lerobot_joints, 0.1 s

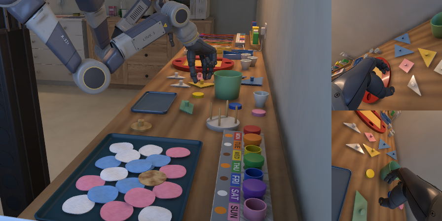R joints -28 41 -10 76 14 -80 -27, 516 127 93, 15 -8 -99, 45 89 -1, 51, tips 15 14 125, 24 79 125, 6 80 125, -10 40 66, -22 39 60. L joints 77 32 -30 110 31 -100 -10, 380 480 143, 0 0 -100, -94 -35 0, 49, tips 15 -15 124, 24 -79 125, 6 -79 125, -10 -40 66, -21 -39 60. Torso joints 546. Base. Camera 650 -976 384, -21 91 -35, 98 22 -1
{"right_j1.pos": -27.9, "right_j2.pos": 41.4, "right_j3.pos": -9.6, "right_j4.pos": 76.1, "right_j5.pos": 14.5, "right_j6.pos": -79.8, "right_j7.pos": -27.0, "right_grip.pos": 53, "right_thumb_x.pos": 14.7, "right_thumb_y.pos": 14.1, "right_thumb_z.pos": 124.6, "right_index_x.pos": 24.0, "right_index_y.pos": 79.5, "right_index_z.pos": 125.5, "right_middle_x.pos": 6.2, "right_middle_y.pos": 80.0, "right_middle_z.pos": 125.2, "right_ring_x.pos": -10.0, "right_ring_y.pos": 40.4, "right_ring_z.pos": 65.9, "right_little_x.pos": -21.7, "right_little_y.pos": 39.5, "right_little_z.pos": 59.6, "left_j1.pos": 77.3, "left_j2.pos": 31.7, "left_j3.pos": -30.3, "left_j4.pos": 110.5, "left_j5.pos": 31.1, "left_j6.pos": -99.9, "left_j7.pos": -9.5, "left_grip.pos": 51, "left_thumb_x.pos": 14.8, "left_thumb_y.pos": -15.1, "left_thumb_z.pos": 124.4, "left_index_x.pos": 24.1, "left_index_y.pos": -78.5, "left_index_z.pos": 125.1, "left_middle_x.pos": 5.9, "left_middle_y.pos": -78.8, "left_middle_z.pos": 125.2, "left_ring_x.pos": -9.8, "left_ring_y.pos": -40.1, "left_ring_z.pos": 66.0, "left_little_x.pos": -21.0, "left_little_y.pos": -39.4, "left_little_z.pos": 59.8, "t1.pos": 545.5, "forward.pos": 0.0, "left.pos": 0.0, "turn_left.pos": 0.0}

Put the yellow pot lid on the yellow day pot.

{"right_j1.pos": -31.0, "right_j2.pos": 43.5, "right_j3.pos": -11.3, "right_j4.pos": 69.5, "right_j5.pos": 18.2, "right_j6.pos": -74.9, "right_j7.pos": -32.1, "right_grip.pos": 53, "right_thumb_x.pos": 14.9, "right_thumb_y.pos": 14.6, "right_thumb_z.pos": 124.6, "right_index_x.pos": 23.4, "right_index_y.pos": 80.0, "right_index_z.pos": 125.9, "right_middle_x.pos": 6.3, "right_middle_y.pos": 80.3, "right_middle_z.pos": 125.2, "right_ring_x.pos": -10.1, "right_ring_y.pos": 40.4, "right_ring_z.pos": 65.9, "right_little_x.pos": -21.8, "right_little_y.pos": 39.6, "right_little_z.pos": 59.1, "left_j1.pos": 77.3, "left_j2.pos": 31.7, "left_j3.pos": -30.3, "left_j4.pos": 110.5, "left_j5.pos": 31.1, "left_j6.pos": -100.0, "left_j7.pos": -9.5, "left_grip.pos": 51, "left_thumb_x.pos": 14.9, "left_thumb_y.pos": -15.0, "left_thumb_z.pos": 124.4, "left_index_x.pos": 24.2, "left_index_y.pos": -79.0, "left_index_z.pos": 125.5, "left_middle_x.pos": 6.4, "left_middle_y.pos": -79.0, "left_middle_z.pos": 125.6, "left_ring_x.pos": -9.9, "left_ring_y.pos": -40.2, "left_ring_z.pos": 65.3, "left_little_x.pos": -21.6, "left_little_y.pos": -39.4, "left_little_z.pos": 59.3, "t1.pos": 545.5, "forward.pos": 0.2, "left.pos": -0.1, "turn_left.pos": 0.0}
